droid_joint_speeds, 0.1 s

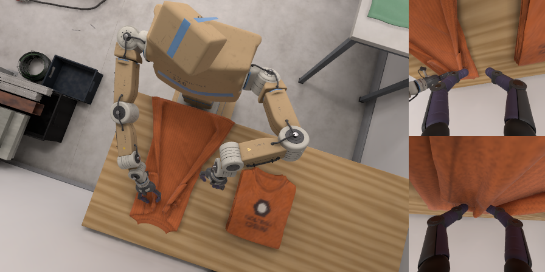R joints 79 -5 -81 25 -38 -10 -6, 679 -41 30, 60 34 -72, -43 90 6, 32, tips 0 -25 146, 0 24 147. L joints 126 28 -103 98 -76 12 57, 486 199 221, 36 -10 -93, 26 97 0, 32, tips 0 25 146, 0 -24 146. Torso joints 431. Base. Camera 396 142 1216, -10 -3 -99, -31 95 0

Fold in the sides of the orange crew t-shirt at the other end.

[0.07, 0.31, 0.10, 0.70, -0.17, -0.32, 0.22, 0.74, 0.000, 0.000, 0.000, 0.000, 0.000, 0.000, 0.00, 0.00, 0.00, 0.00, 0.00, 0.00, 0.00, 0.75, 0.000, 0.000, 0.000, 0.000, 0.000, 0.000, -0.001, 0.000, 0.000, 0.00]
